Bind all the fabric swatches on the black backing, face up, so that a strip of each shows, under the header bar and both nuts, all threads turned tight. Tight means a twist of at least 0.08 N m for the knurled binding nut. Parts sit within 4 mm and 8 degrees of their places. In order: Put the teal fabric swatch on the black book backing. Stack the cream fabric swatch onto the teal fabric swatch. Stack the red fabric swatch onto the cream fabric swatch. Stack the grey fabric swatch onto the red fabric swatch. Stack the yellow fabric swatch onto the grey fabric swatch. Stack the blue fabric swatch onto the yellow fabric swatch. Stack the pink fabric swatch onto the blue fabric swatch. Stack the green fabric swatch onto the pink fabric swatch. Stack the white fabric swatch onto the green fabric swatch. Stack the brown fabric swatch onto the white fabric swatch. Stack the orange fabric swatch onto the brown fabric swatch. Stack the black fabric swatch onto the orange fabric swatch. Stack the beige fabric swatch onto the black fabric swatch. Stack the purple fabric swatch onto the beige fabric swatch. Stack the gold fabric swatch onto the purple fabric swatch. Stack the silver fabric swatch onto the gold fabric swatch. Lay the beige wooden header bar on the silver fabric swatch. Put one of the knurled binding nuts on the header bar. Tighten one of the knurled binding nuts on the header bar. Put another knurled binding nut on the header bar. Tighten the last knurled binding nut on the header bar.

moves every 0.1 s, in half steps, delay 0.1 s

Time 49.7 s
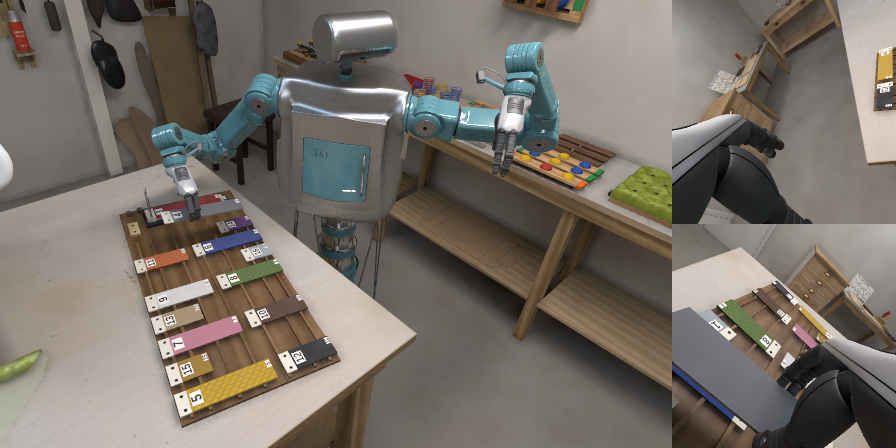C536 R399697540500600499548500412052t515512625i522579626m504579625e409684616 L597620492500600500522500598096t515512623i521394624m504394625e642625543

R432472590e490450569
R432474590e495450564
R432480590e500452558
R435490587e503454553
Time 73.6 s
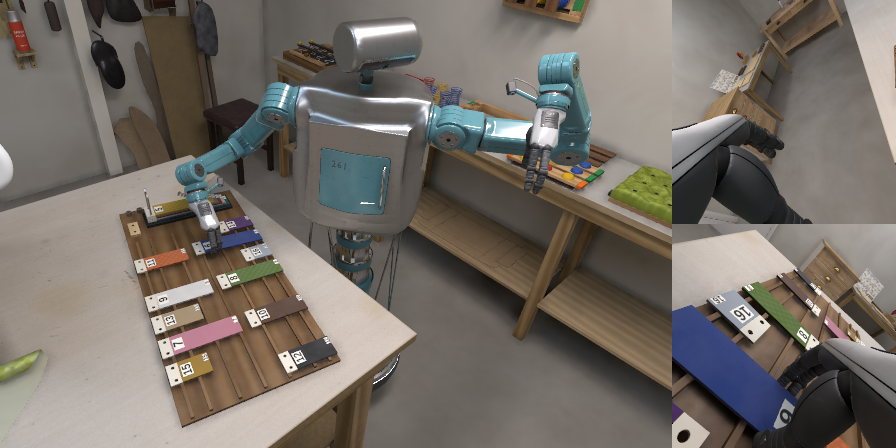C536 R416723532500600500548500412052t515513625i521580625m504580625e430680617 L609620475500600500523500597096t515512623i521394624m504394625e655625526

R459436532
R445436547
R434438554
R429440558
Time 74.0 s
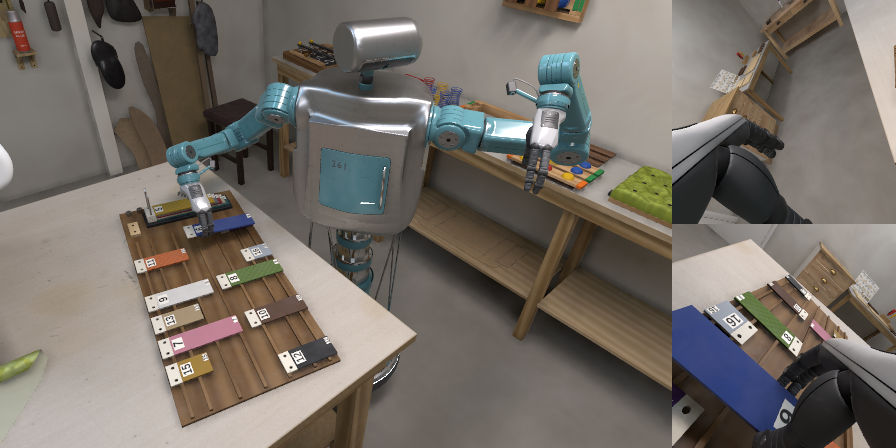C536 R407710540500600500548500412052t515513625i521580625m504580625e426673620 L609620475500600500523500597096t515512623i521394624m504394625e655625526

R429440558
R429442558
R429444558
R426452561
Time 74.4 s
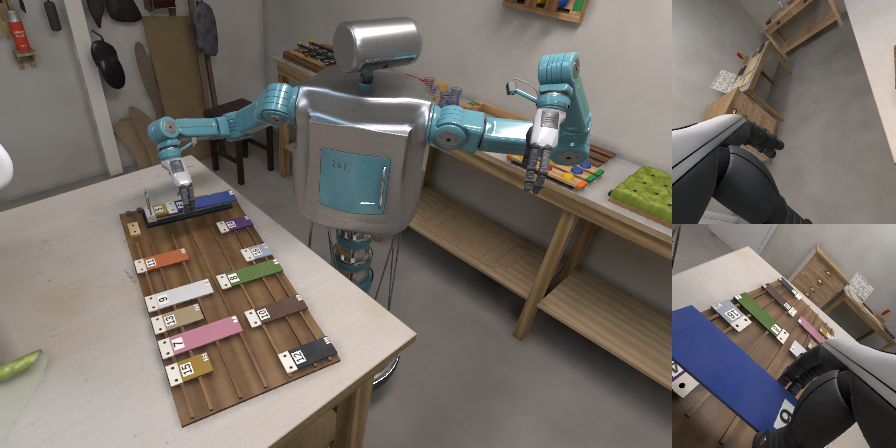C536 R389696554500600499548499412052t515513625i521580625m504580625e422667622 L609620475500600500523500597096t515512623i521394624m504394625e655625526

R422464564
R422480564
R429496558
R446508544
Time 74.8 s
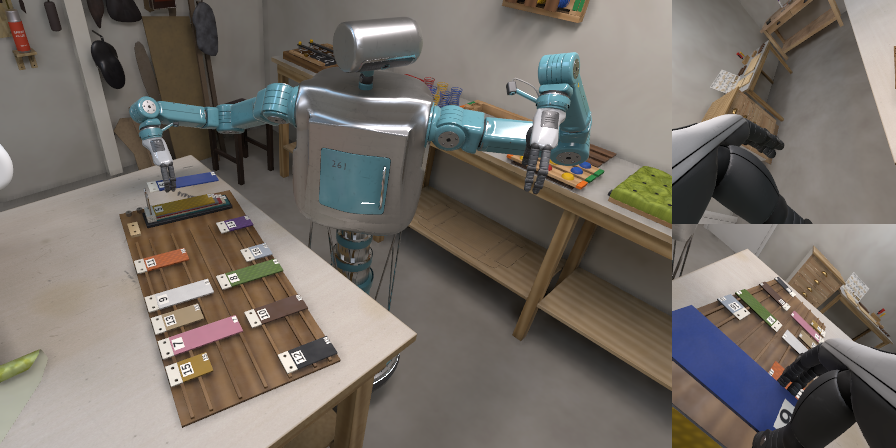C536 R375691565500600499548499412052t515513625i521580625m504580625e416662621 L609620475500600500523500597096t515512623i521394624m504394625e655625526

R463512531
R482510516
Rt501528494
hold
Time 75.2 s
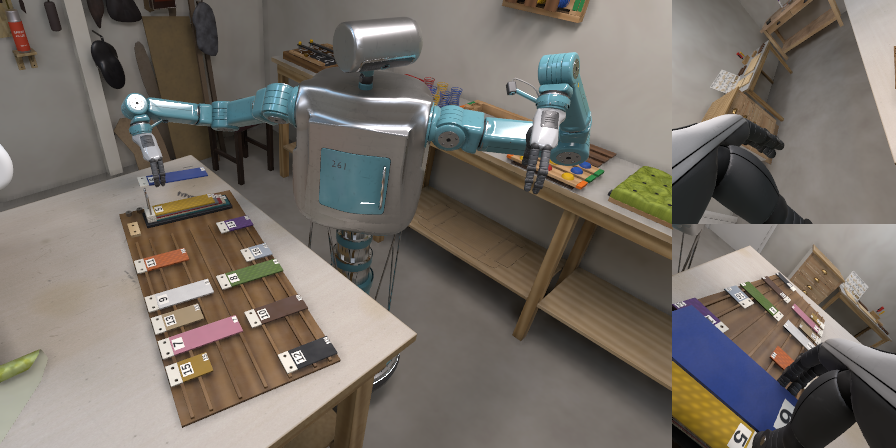C536 R368692570500600500548500412052t515513625i521580625m504580625e414660620 L609620475500600500523500597096t515512623i521394624m504394625e655625526

hold
hold
R500514500
R502528499
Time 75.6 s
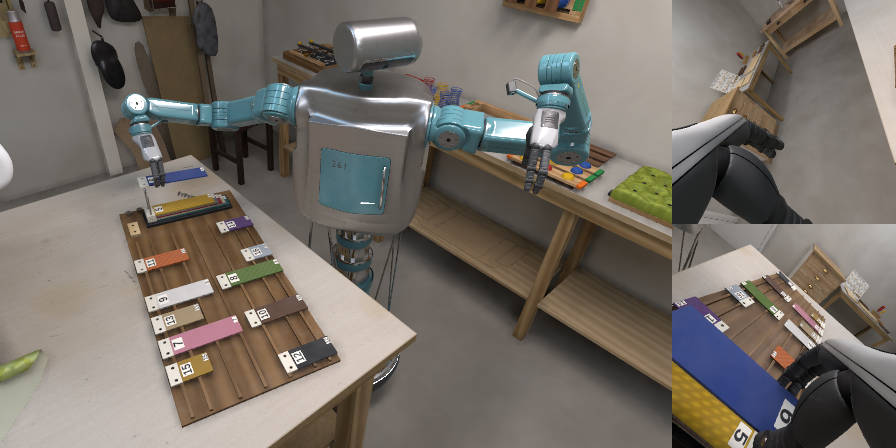C536 R369693570500600500548500412052t515513624i521580625m504580625e415661620 L609620475500600500523500597096t515512623i521394624m504394625e655625526

R502536499
R500534500
R500526500
R500518500
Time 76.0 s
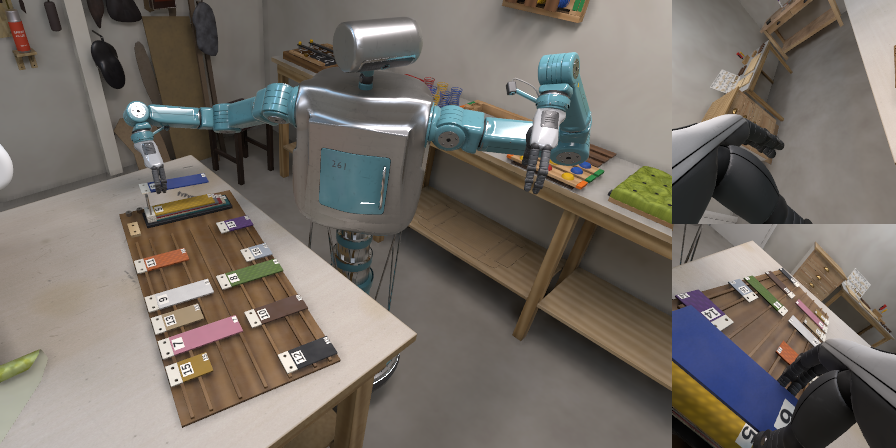C536 R369700570500600500548500412052t515513624i521580625m504580625e416663620 L609620475500600500523500597096t515512623i521394624m504394625e655625526

R500510500
hold
hold
hold
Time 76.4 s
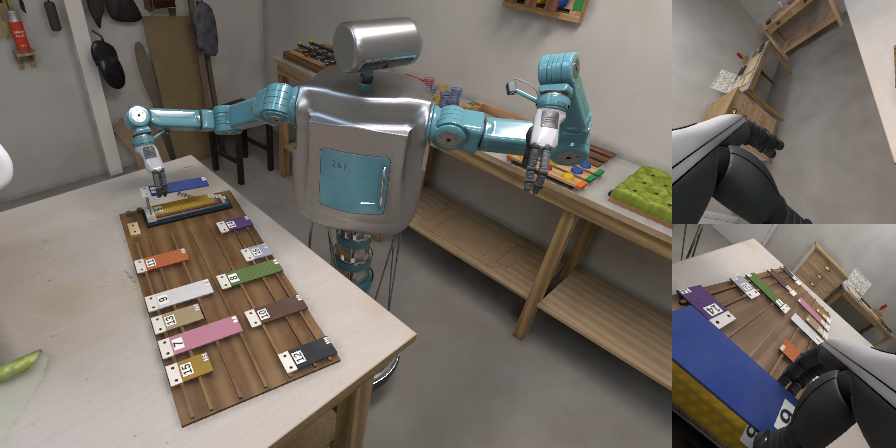C536 R369702570500600500548500412052t515513624i521580625m504580625e416663620 L609620475500600500523500597096t515512623i521394624m504394625e655625526

R500520500
R500542500
R500560500
R500568500
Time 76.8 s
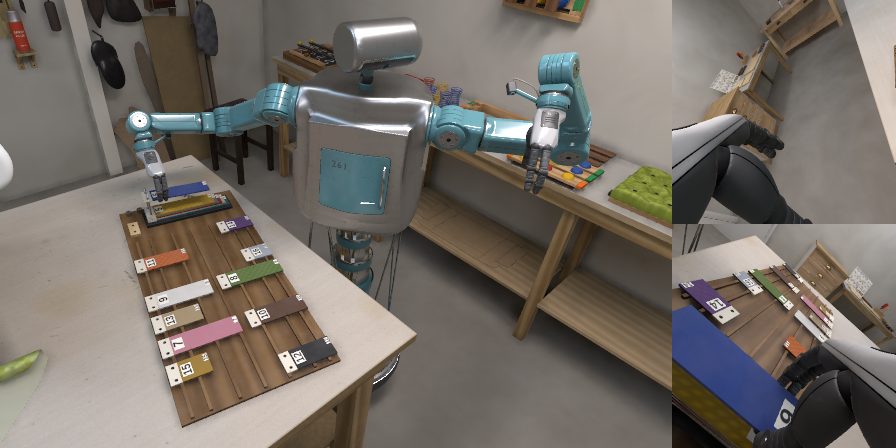C536 R369709570500600500548500412052t515513624i521580625m504580625e417666619 L609620475500600500523500597096t515512623i521394624m504394625e655625526

R500560500
R500542500
R500522500
hold
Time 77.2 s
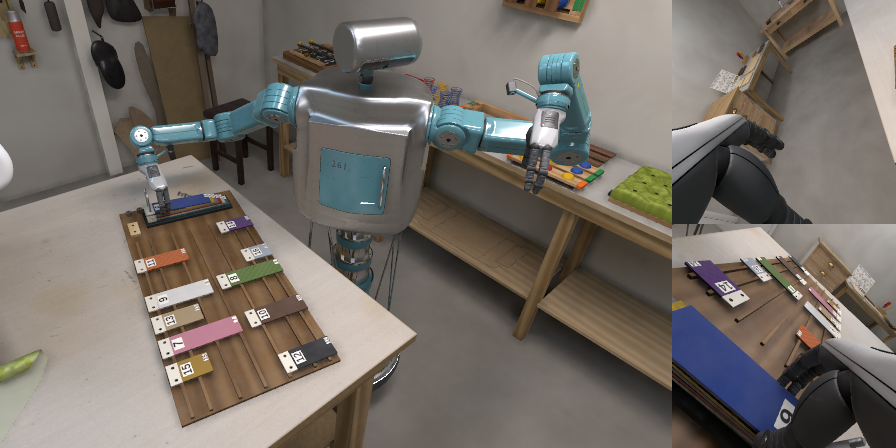C536 R369719570500600500548500412052t515513624i521580625m504580625e418669617 L609620475500600500523500597096t515512623i521394624m504394625e655625526

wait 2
Rt501514498i500491499m500495499
R500502500t500499500i500499500m500499500
Ri500501500m500501500
Rt500499500i500502500m500502500
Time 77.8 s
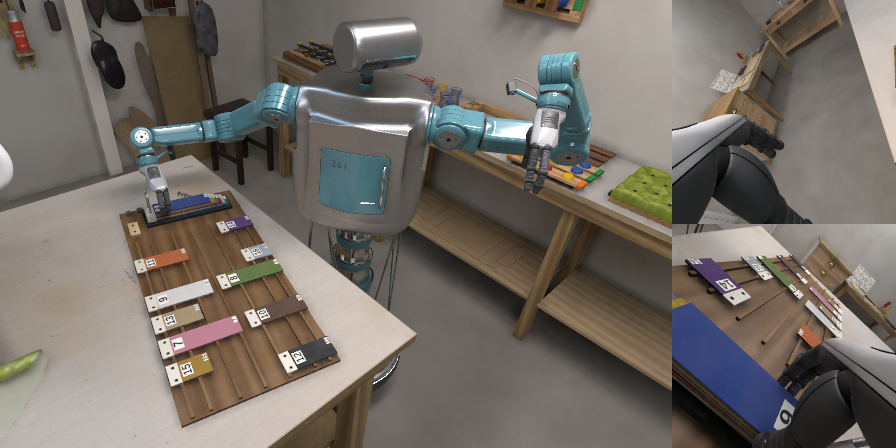C536 R369719570500600500548500412056t515510624i521581626m504581625e418669617 L609620475500600500523500597096t515512623i521394624m504394625e655625526

Rt500499500i500503500m500503500
Rt500498500i500503500m500503500
Rt500493500i500507500m500507500
Rt500495500
hold
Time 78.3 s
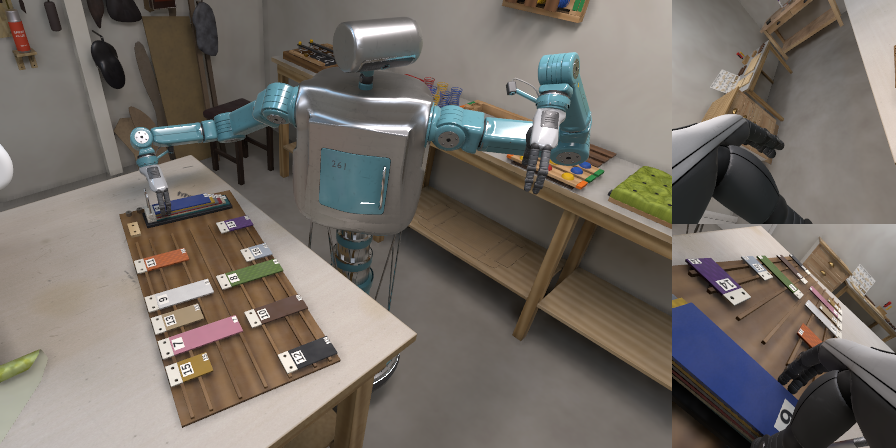C536 R369719570500600500548500412068t514505624i522588626m504588625e418669617 L609620475500600500523500597096t515512623i521394624m504394625e655625526

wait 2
Rt501500500
hold
R500498500
R501486498
R503470495
R513468473
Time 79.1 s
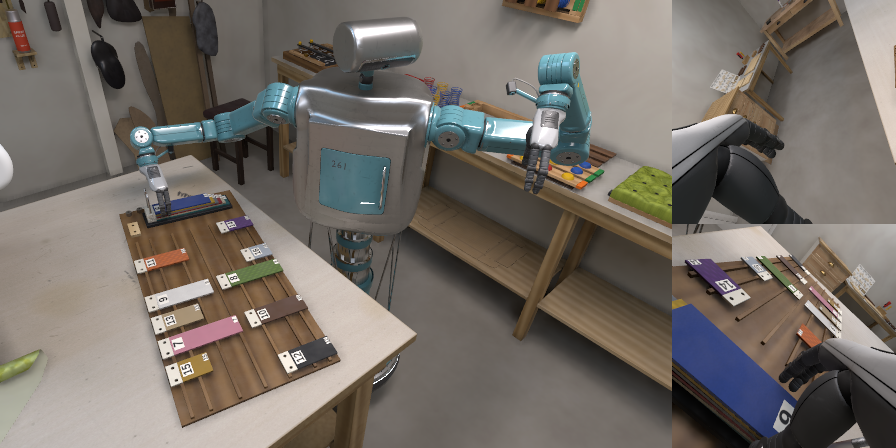C536 R369716570500600500548500412069t515504624i522589626m504589625e418668617 L609620475500600500523500597096t515512623i521394624m504394625e655625526

R529480442
R541492418
R544496406
R545498402e490510480
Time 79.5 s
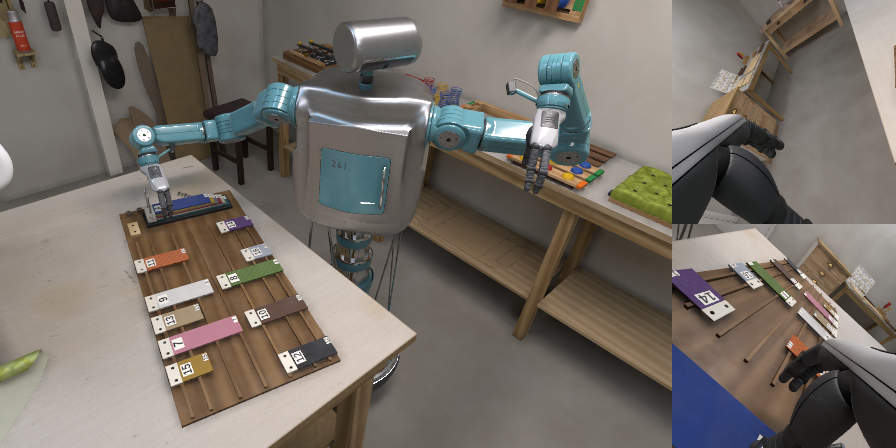C536 R375714557500600500548501412069t515504624i522589626m504589625e418671615 L609620475500600500523500597096t515512623i521394624m504394625e655625526

R544500400
R544502400
R543504401
R541504401
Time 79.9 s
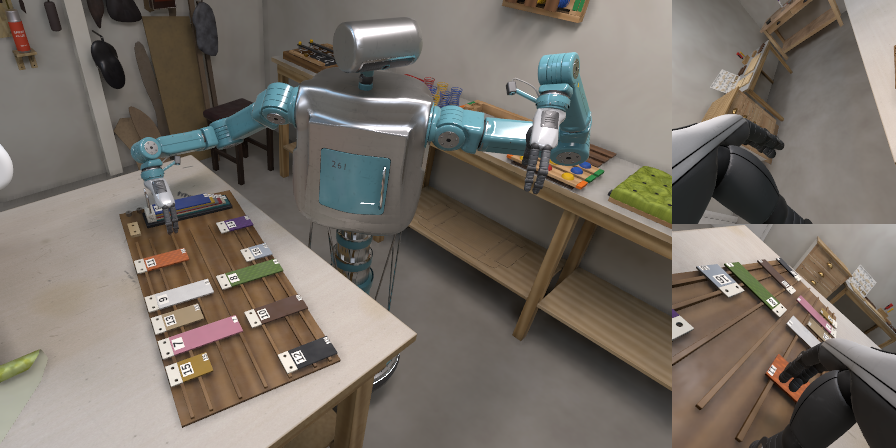C536 R385714536500600501548501412069t515504624i522589626m504589625e414672608 L609620475500600500523500597096t515512623i521394624m504394625e655625526

R541504401
R540504399
R542504399
R540504399
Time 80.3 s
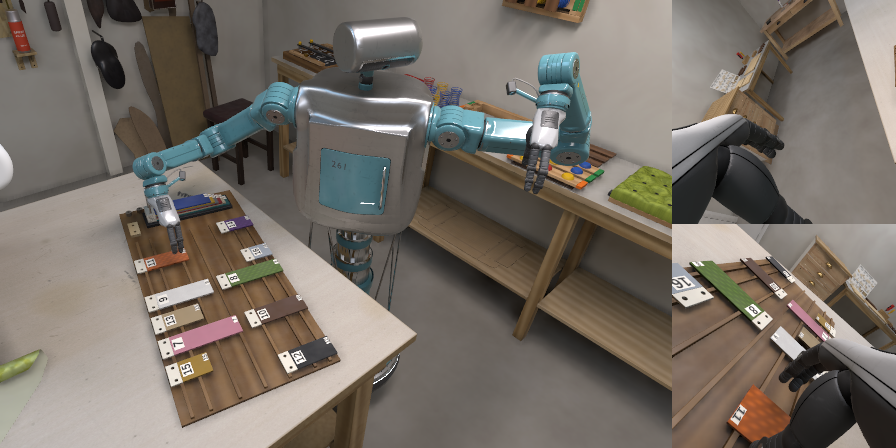C536 R394715515500600501548501412069t515504624i522589626m504589625e409674596 L609620475500600500523500597096t515512623i521394624m504394625e655625526

R540504399
R540506399
R541506401e504522412
R540506399
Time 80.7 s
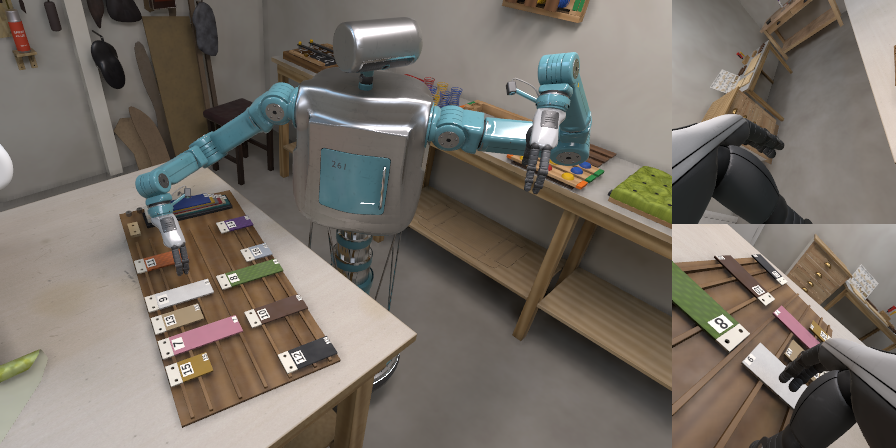C536 R403716494500600501548501412069t515504624i522589626m504589625e407676579 L609620475500600500523500597096t515512623i521394624m504394625e655625526

R542504399
R540504399
R541504401
R541506401
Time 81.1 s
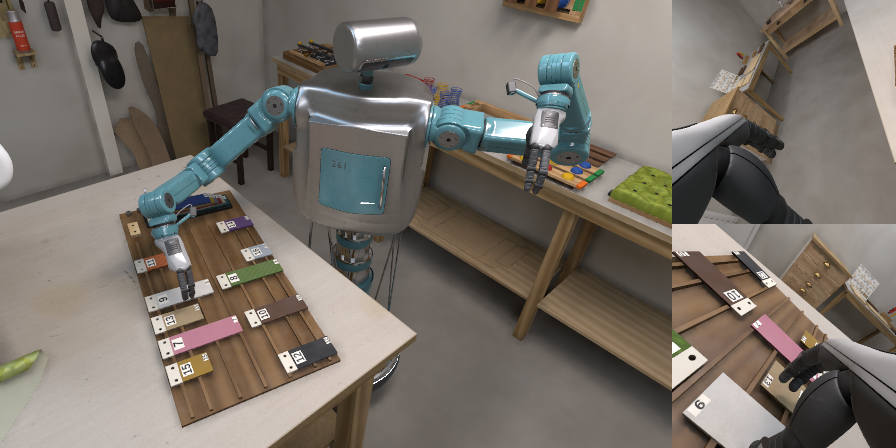C536 R412717473500600501548501412069t515504624i522589626m504589625e411679558 L609620475500600500523500597096t515512623i521394624m504394625e655625526

R543506401
R541506403
R538508408
R529514427
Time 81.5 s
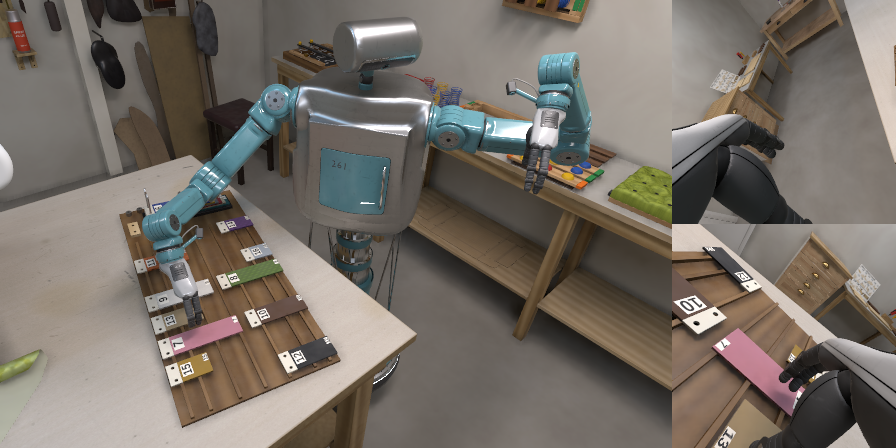C536 R421718452500600501548500412069t515504624i522589626m504589625e420677539 L609620475500600500523500597096t515512623i521394624m504394625e655625526

R517522456
R507522481
R503512495
hold
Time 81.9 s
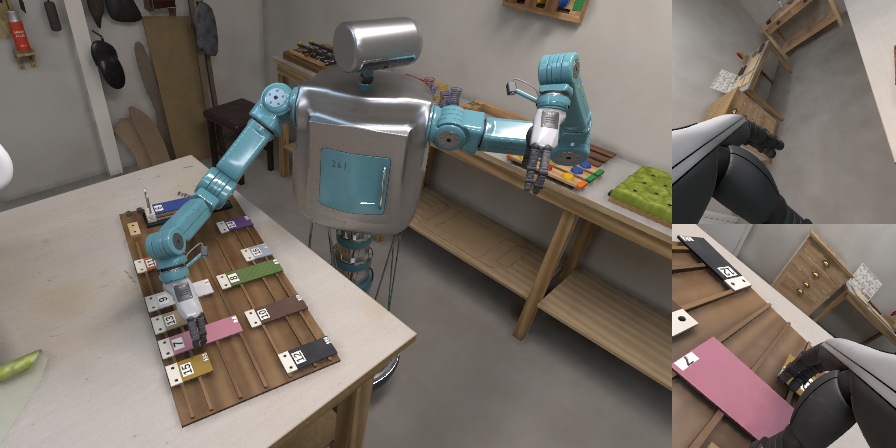C536 R425722443500600500548500412069t515504624i522589626m504589625e423676533 L609620475500600500523500597096t515512623i521394624m504394625e655625526

hold
hold
R500510500t500506500i500496500m500495500
R500518500
R500522500i500496500m500495500
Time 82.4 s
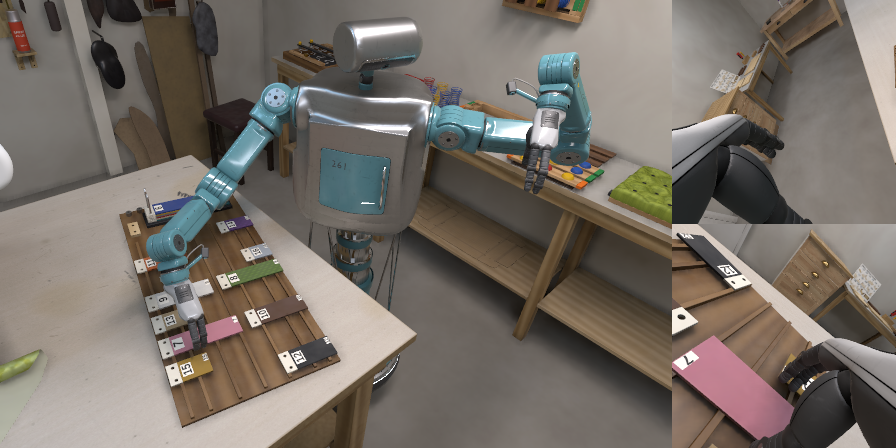C536 R425723443500600500548500412064t515507624i521587626m504586625e424677533 L609620475500600500523500597096t515512623i521394624m504394625e655625526

R500518500t500505500i500495500m500495500
R502512499t500505500i500495500m500495500
Ri500495500m500495500
Rt500501500i499500500m501500500
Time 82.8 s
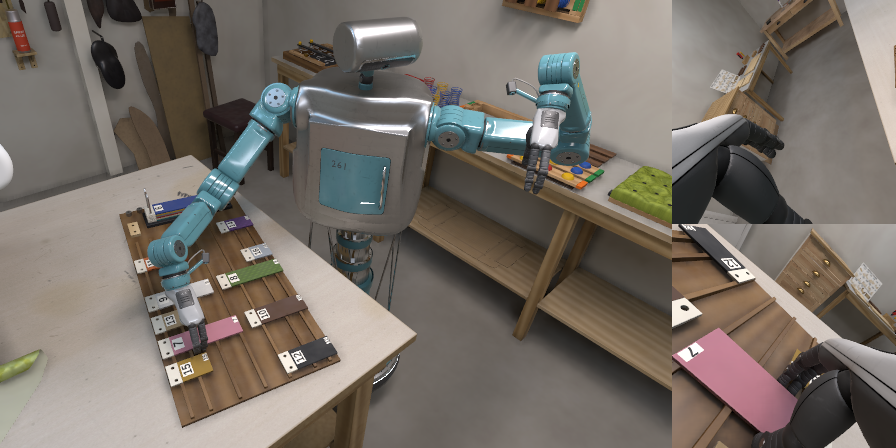C536 R425726443500600500548500412055t515511624i521582626m504581625e425677533 L609620475500600500523500597096t515512623i521394624m504394625e655625526

Rt500511499i499494499m500497499
Rt501521497i499488498m500494498
Rt502527495i500483497m500491498
Ri500484498
Rt502528495i500482498m500489499
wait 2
R498500501
R498494501
R499478502
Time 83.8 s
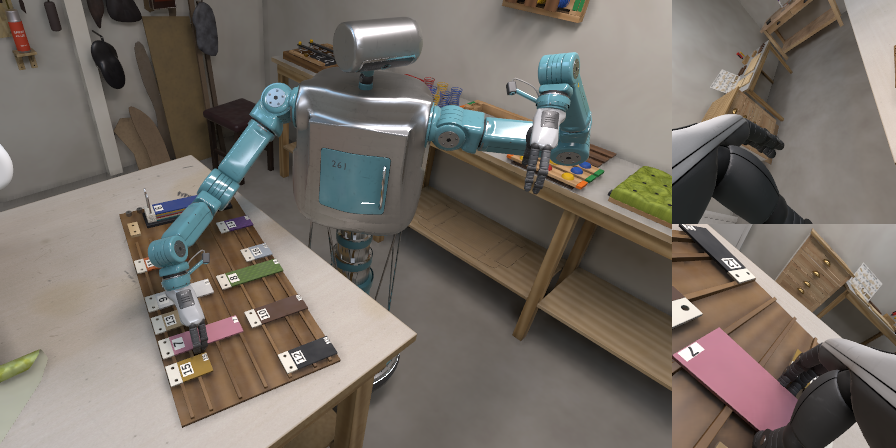C536 R425726443500600500548500412052t515513624i521580626m504580626e424677533 L609620475500600500523500597096t515512623i521394624m504394625e655625526

R498460507
R487452535
R475454565
R467462588
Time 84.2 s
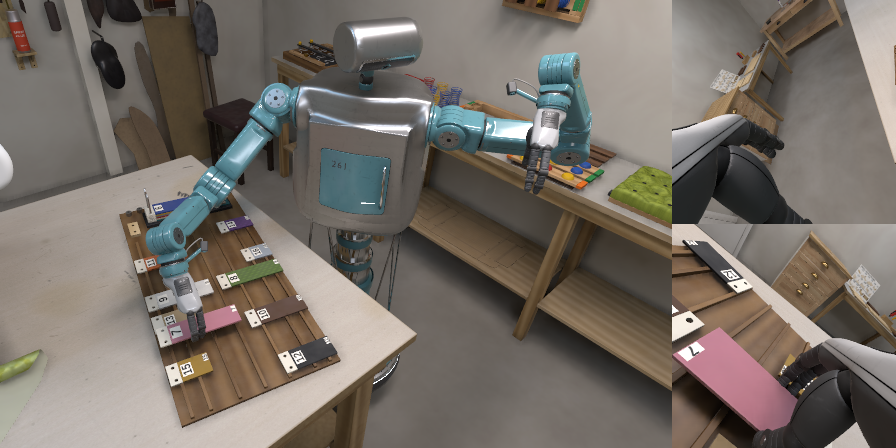C536 R422717450500600500548500412052t515513624i521580626m504580626e419678540 L609620475500600500523500597096t515512623i521394624m504394625e655625526

R463470598
R462476602
R462476602
R463476604
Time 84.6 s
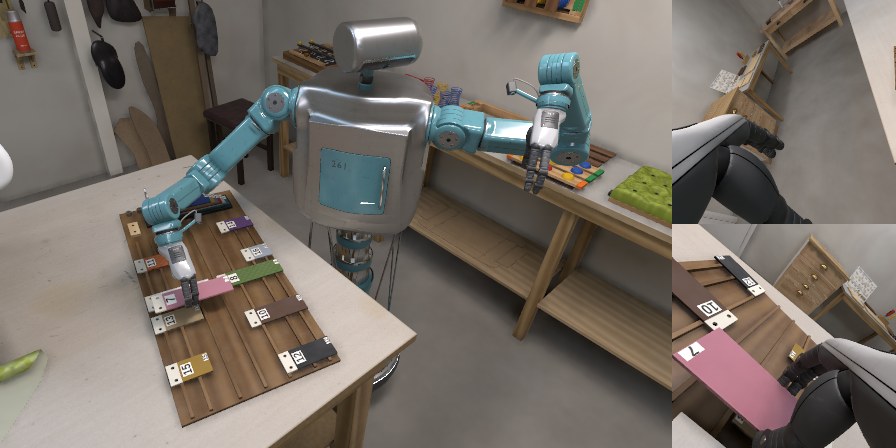C536 R414711471499600499548500412052t515513624i521580626m504580626e410678560 L609620475500600500523500597096t515512623i521394624m504394625e655625526

R463476604e475484596
R462476602
R462476602
R460474603
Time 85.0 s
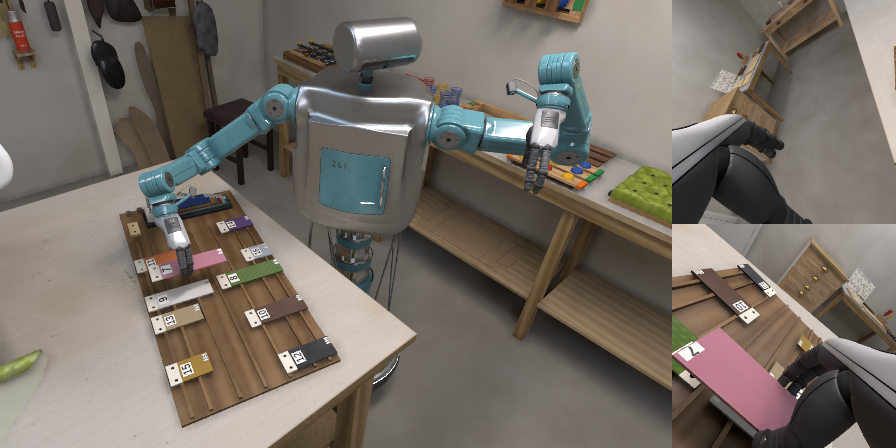C536 R406706493500600500548500412052t515513624i521580626m504580626e405673581 L609620475500600500523500597096t515512623i521394624m504394625e655625526

R460474603e507486585
R460476603
R460476603
R460476603
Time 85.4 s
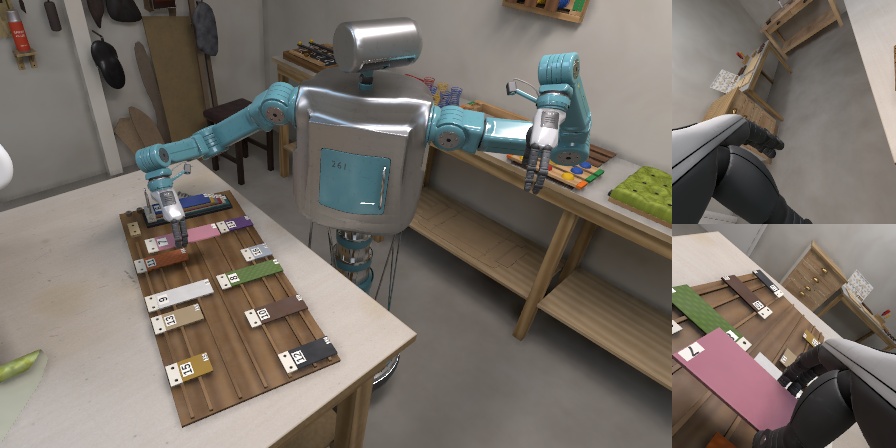C536 R398701515500600499548500412052t515513624i521580626m504580626e408672598 L609620475500600500523500597096t515512623i521394624m504394625e655625526

R460476603
R461478605
R461478605
R461476605
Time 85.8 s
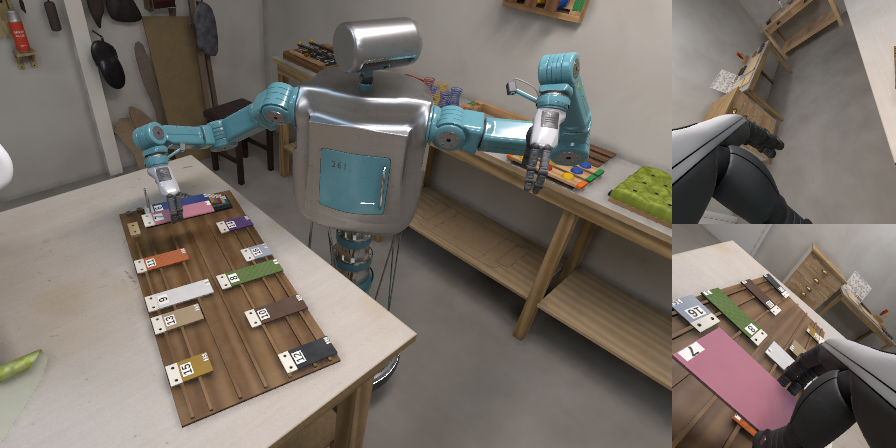C536 R390695536500600499548500412052t515513624i521580626m504580626e414672609 L609620475500600500523500597096t515512623i521394624m504394625e655625526

R461478605e519480545
R461482605e515464552
R461486605e513454554
R462492600e514464544
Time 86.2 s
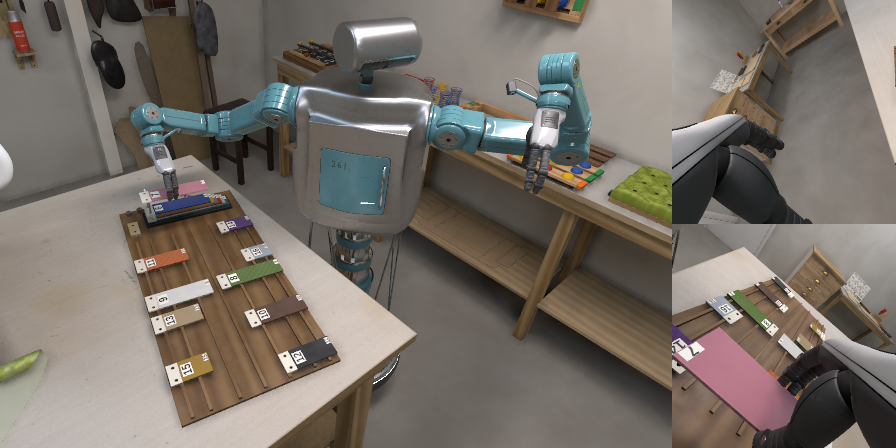C536 R381691558500600500548500412052t515513624i521580626m504580626e418665620 L609620475500600500523500597096t515512623i521394624m504394625e655625526

R466498593e512478528
R474506570
R481512545
R492510523
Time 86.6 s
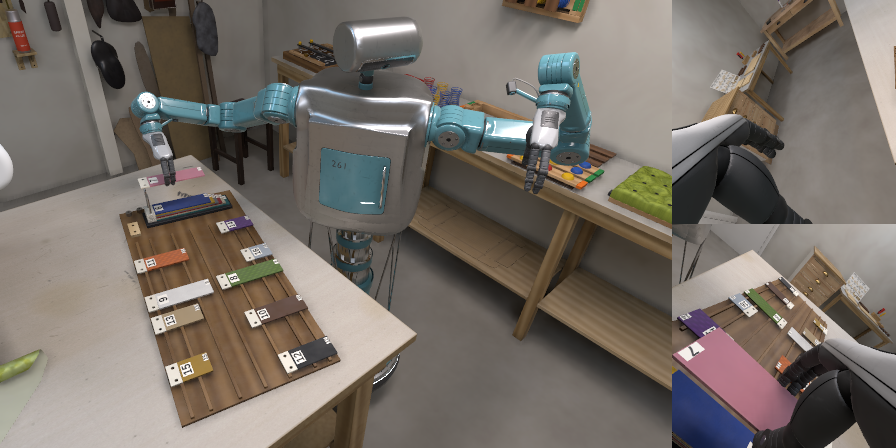C536 R376692573500600499548500412052t515513624i521580626m504580626e420663624 L609620475500600500523500597096t515512623i521394624m504394625e655625526

hold
R500500500
hold
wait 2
R498514501
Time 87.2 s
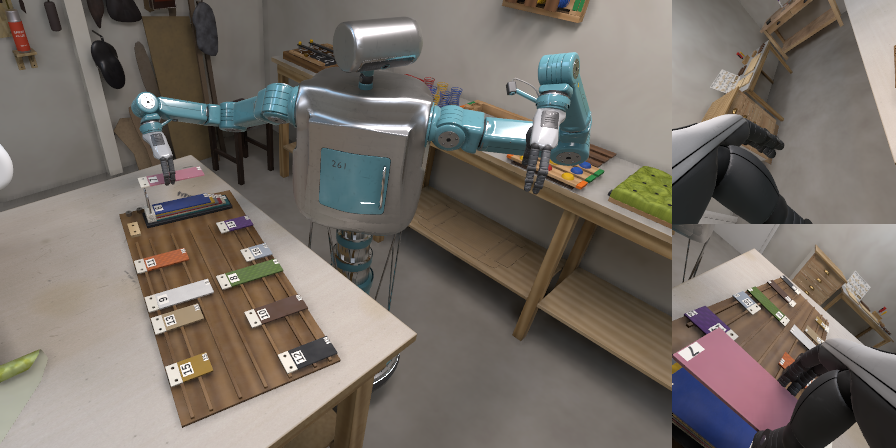C536 R375692574500600500548500412052t515513624i521580626m504580626e420663624 L609620475500600500523500597096t515512623i521394624m504394625e655625526

R498526499
R498534499
R498532499
R500526500
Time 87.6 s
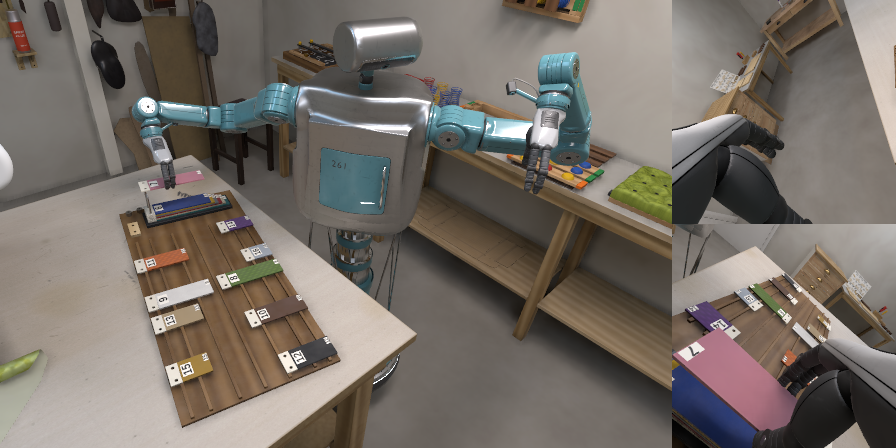C536 R375698574500600500548500412052t515513624i521580626m504580626e421664623 L609620475500600500523500597096t515512623i521394624m504394625e655625526

R500518500
hold
hold
R500500500
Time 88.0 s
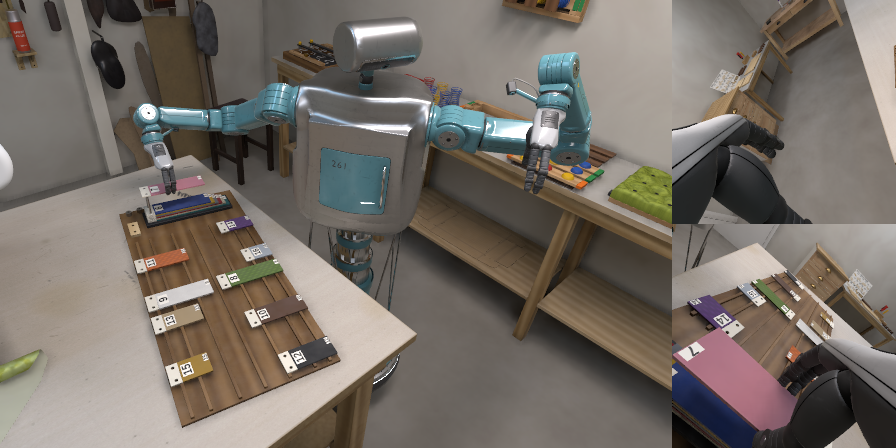C536 R375701574500600500548500412052t515513624i521580626m504580626e422665623 L609620475500600500523500597096t515512623i521394624m504394625e655625526

hold
R500504500
R500518500
R500538500
R500558500t501528494m501490497
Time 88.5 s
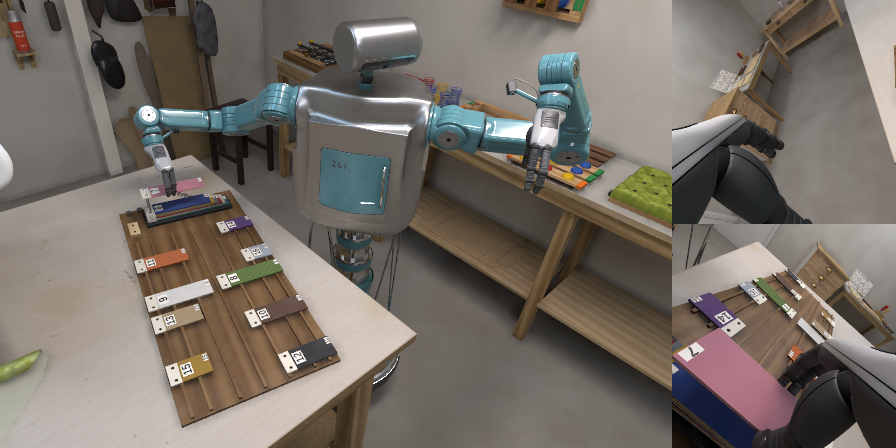C536 R375705574500600500548500412052t515513624i521580626m504580626e422667623 L609620475500600500523500597096t515512623i521394624m504394625e655625526

R500568500
R500558500
R502540499
R500520500
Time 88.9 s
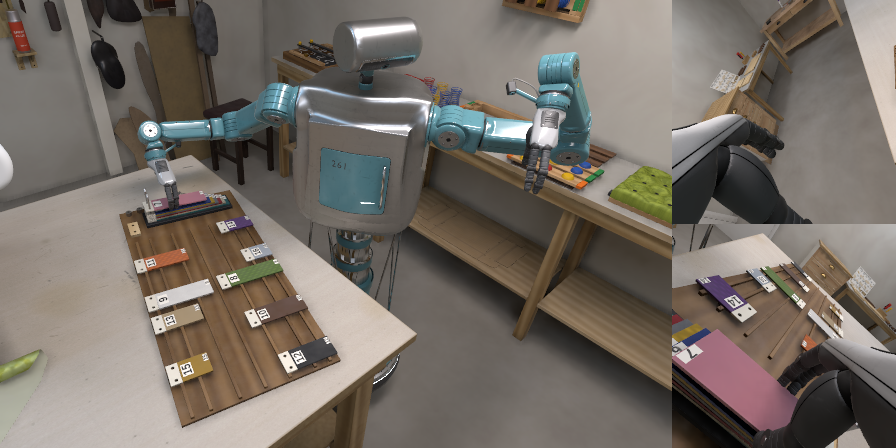C536 R375717574500600500548500412052t515513624i521580626m504580625e424670621 L609620475500600500523500597096t515512623i521394624m504394625e655625526

hold
R500500500
hold
Rt501521497i500487498m500492499
R500502500t500507500i500496500m500497500
Rt500499500i500501500m500501500
Rt500499500i500501500m500501500
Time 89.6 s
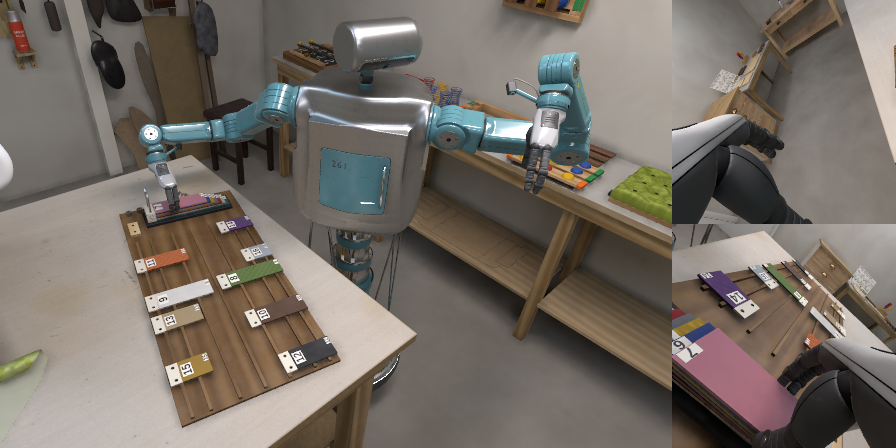C536 R375718574500600500548500412056t515511624i522582626m504582625e424670621 L609620475500600500523500597096t515512623i521394624m504394625e655625526

Rt500499500i500502500m500502500
R500500500t500499500i500502500m500502500
R500494500t500494500i500506500m500506500
R503480497t500493500i500507500m500507500
R510468491t500495500i500505500m500504500
R531472468
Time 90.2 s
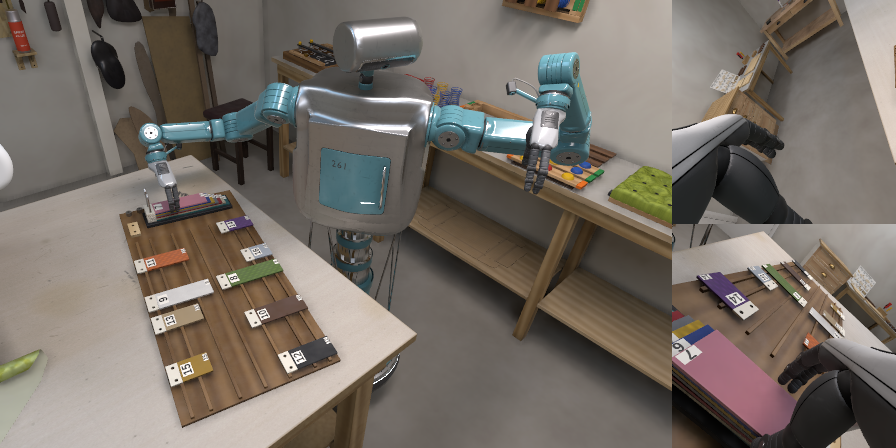C536 R375715573500600500548500412068t515505625i522588626m504588625e424670622 L609620475500600500523500597096t515512623i521394624m504394625e655625526

R553484444
R567492429t500501500
R572496425
R572500424
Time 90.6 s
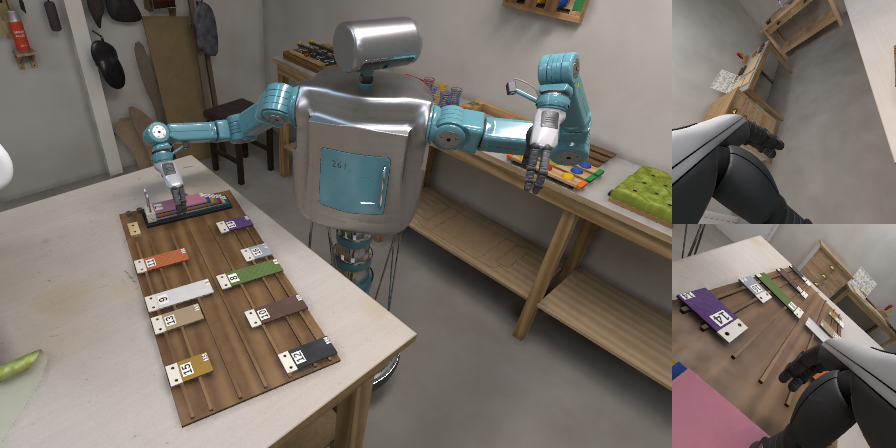C536 R387712561499600501548501412069t515504625i522589626m504589625e429674622 L609620475500600500523500597096t515512623i521394624m504394625e655625526

R571504422
R571506422
R571508422
R571508420
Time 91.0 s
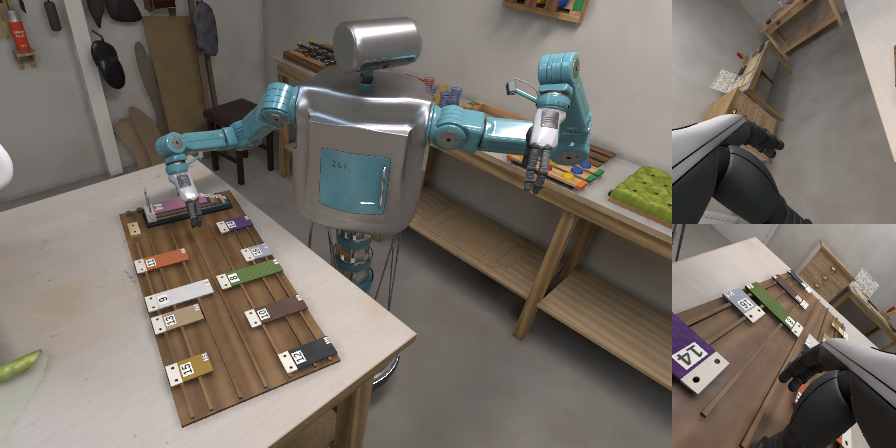C536 R402713545500600501548501412069t515505625i522589626m504589625e430678619 L609620475500600500523500597096t515512623i521394624m504394625e655625526

R569508420
R569508420
R569508422
R571508422
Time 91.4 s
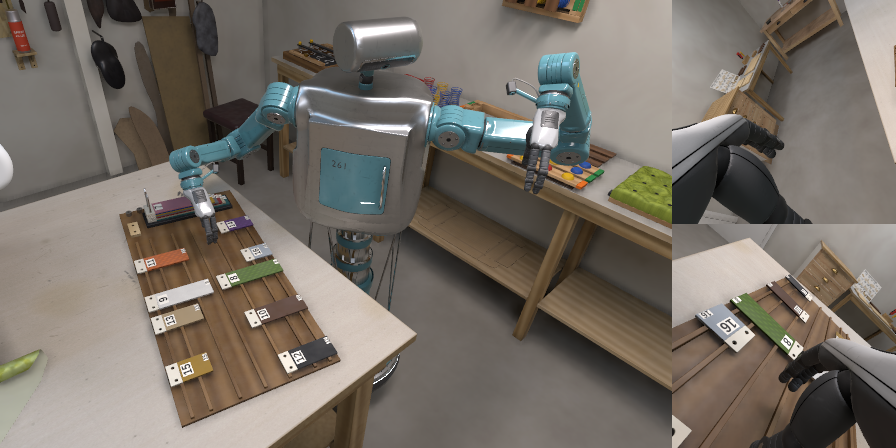C536 R419715526500600501548501412069t515505625i522589626m504589625e428683611 L609620475500600500523500597096t515512623i521394624m504394625e655625526

R572508424
R572508425
R572510425
R572510432
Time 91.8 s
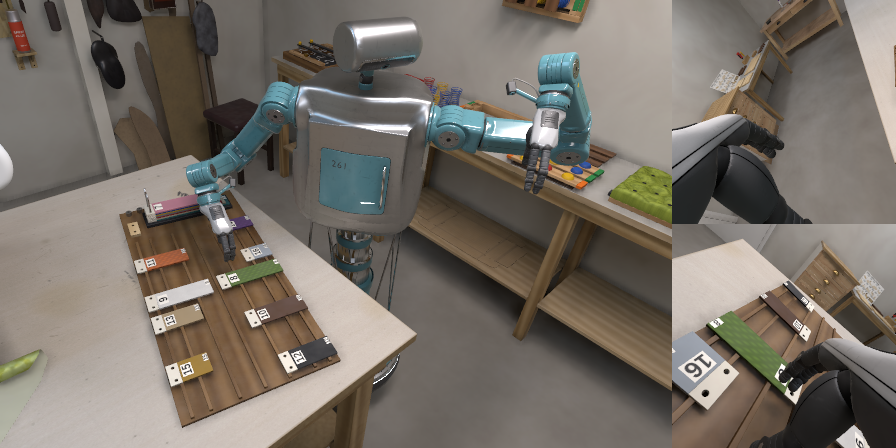C536 R433717512500600501548501412069t515505625i522589626m504589625e426689598 L609620475500600500523500597096t515512623i521394624m504394625e655625526

R567514444e523532442
R548520464
R526526482
R509520493
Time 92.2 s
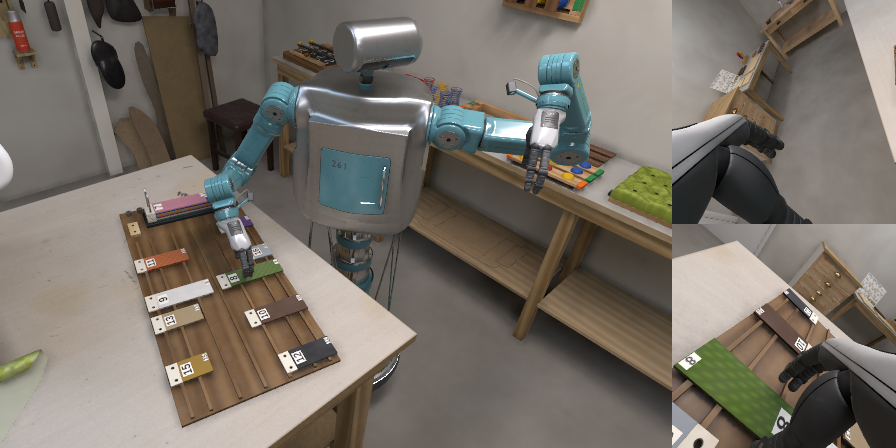C536 R445720502500600500548501412069t515505625i522589626m504589625e431694589 L609620475500600500523500597096t515512623i521394624m504394625e655625526

hold
hold
hold
R501508502t500504500i499497500m500495500
R501518502
